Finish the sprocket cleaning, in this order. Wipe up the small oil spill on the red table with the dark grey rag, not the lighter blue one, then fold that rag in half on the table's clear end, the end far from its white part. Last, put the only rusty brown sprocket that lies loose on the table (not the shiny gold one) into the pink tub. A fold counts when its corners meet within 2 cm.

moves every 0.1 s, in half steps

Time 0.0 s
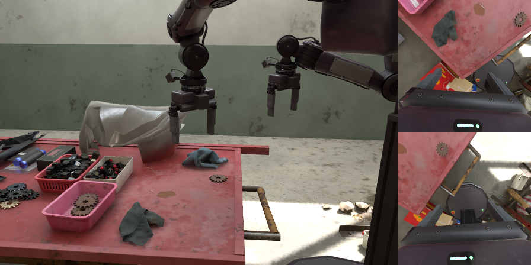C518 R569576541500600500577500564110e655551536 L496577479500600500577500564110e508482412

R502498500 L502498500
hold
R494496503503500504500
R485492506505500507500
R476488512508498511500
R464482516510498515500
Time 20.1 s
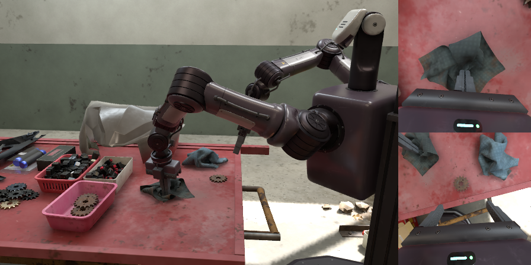C518 R536614561473596507526500597096e619533590 L471646532506598517593501462002e496540459

R502500502500500500460e489548522
R502498500500500500460e489548518
R500498498500502500460e489532508 L499502508
R495500497500504500460e489506496 L494504523
R491500495500504502470e491494491 L484504517
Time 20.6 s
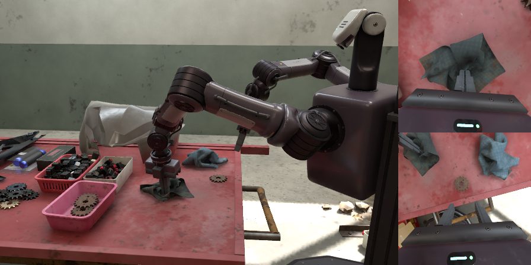C518 R535614561474596508527500596042e616541593 L471646534506598516593501462002e496540462

R491500495500506502500 L476504490
R491500495500506500500 L485504468
R491498495500506500500 L504506459
R493498495 L525504466
R493500497500504502500 L539504480
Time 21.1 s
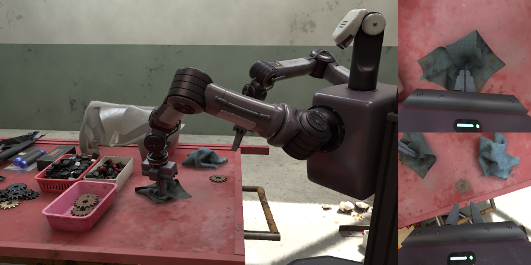C518 R532615560474596509532500595026e613541591 L469646528506598517593501462002e496540456

R493500497500506502500 L543506501
R493500497500506500500 L536504523
R493500497500504500500 L518504527
R495502497500504500500 L499504520
R495502497500504500500 L483504507
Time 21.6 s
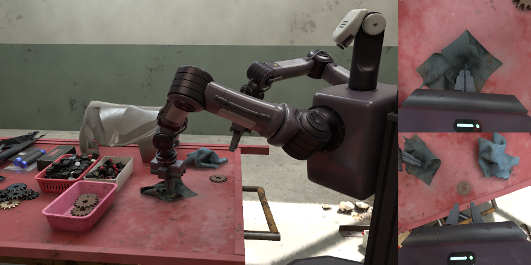C518 R530615559474596510537500593026e611541589 L475646532506598516593501462002e496540459

R495500497 L468504489500500500500
R495500497500502502500 L476504477
R493500495500504502500 L498504476
R493500495500506500500 L510504486
R495500497500506500500 L509504505
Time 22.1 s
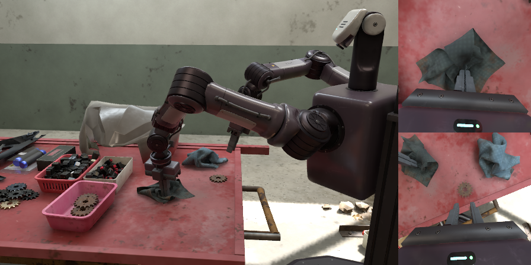C518 R528615558474596511540500592026e609541587 L471646529506598517593501462002e496540457

R495502497 L503504522
R494502499500504502500 L499504535
R493502497500506502500 L508504525
R493502495500504500500 L525504504
R493502495502504500500 L520504487
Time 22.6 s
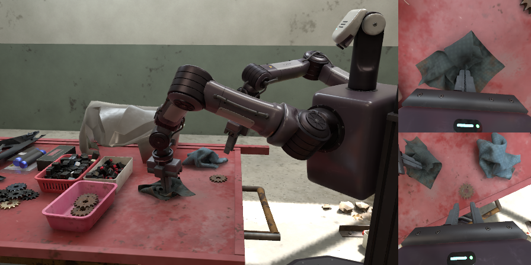C518 R526616557474596513544500590026e606542586 L473646534506599516593501462002e496540462

R495502497 L490504477
R498500498500504500500 L474504478500498498500
R498502498 L477504481500494498500
R497502496500502500500 L490504489501490496500
R498500498 L506504499501486494500
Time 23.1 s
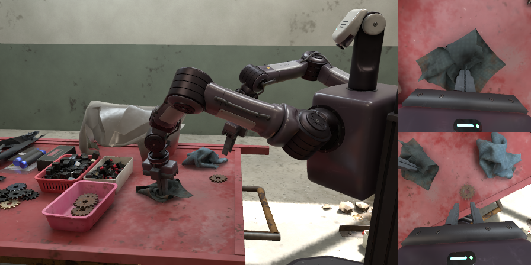C518 R524617556474596514547500588026e604542584 L469646531507598518594499466002e496541458

R498500500500502502500 L515504506501484492500
R498500500 L521504507503484491500
R500500498500502500500 L523504506503484491500
R498500498500502500500 L524504508502484490500
R498500498500502500500 L524504508502484490500
